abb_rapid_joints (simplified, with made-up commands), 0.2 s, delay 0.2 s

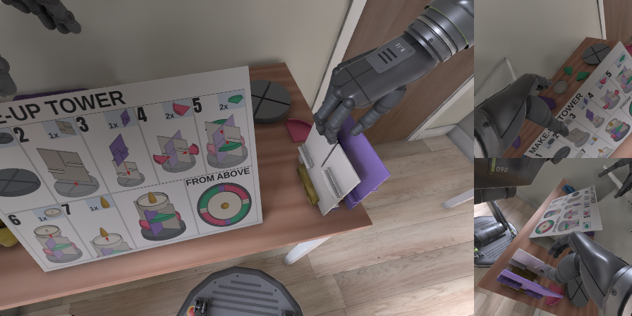R joints 102 50 -72 109 125 -83 -45, 392 -127 201, -1 0 -100, -31 95 0, 27, tips 15 26 124, 24 68 126, 6 68 125, -10 40 66, -21 39 60. L joints 16 122 37 125 115 -77 51, 350 261 342, 0 0 -100, -100 0 0, 96, tips 15 12 123, 21 -106 124, 4 -106 125, -13 -107 122, -28 -104 102. Torso joints 187. Base. Head 7 48. Camera 146 10 475, 54 8 -84, 12 -99 -2
T_ROB_R: MoveAbsJ [101.8,49.9,-71.6,108.6,125.4,-82.6,-44.5], v10, fine, tool0;
T_ROB_R: g_MoveTo 27.4;
T_ROB_R: Set_thumb [14.9,25.6,124.3];
T_ROB_R: Set_index [23.6,68.2,125.5];
T_ROB_R: Set_middle [6.0,67.9,125.4];
T_ROB_R: Set_ring [-9.9,40.5,66.2];
T_ROB_R: Set_little [-20.9,38.6,59.8];
T_ROB_L: MoveAbsJ [16.3,122.3,37.4,125.3,114.8,-77.0,50.7], v10, fine, tool0;
T_ROB_L: g_MoveTo 96.0;
T_ROB_L: Set_thumb [15.0,12.0,123.1];
T_ROB_L: Set_index [21.1,-105.7,124.2];
T_ROB_L: Set_middle [4.0,-106.2,125.3];
T_ROB_L: Set_ring [-12.6,-106.9,121.5];
T_ROB_L: Set_little [-28.2,-104.4,102.2];
Set_torso [186.7];
Set_base [0.0,0.0,0.0];
Set_head [7.2,48.1];

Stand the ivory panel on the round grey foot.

T_ROB_R: MoveAbsJ [101.5,49.9,-71.6,108.6,125.4,-82.8,-45.2], v10, fine, tool0;
T_ROB_R: g_MoveTo 27.1;
T_ROB_R: Set_thumb [15.0,25.8,124.5];
T_ROB_R: Set_index [23.8,67.5,125.7];
T_ROB_R: Set_middle [6.0,68.0,125.5];
T_ROB_R: Set_ring [-10.0,40.7,66.1];
T_ROB_R: Set_little [-20.6,38.6,59.8];
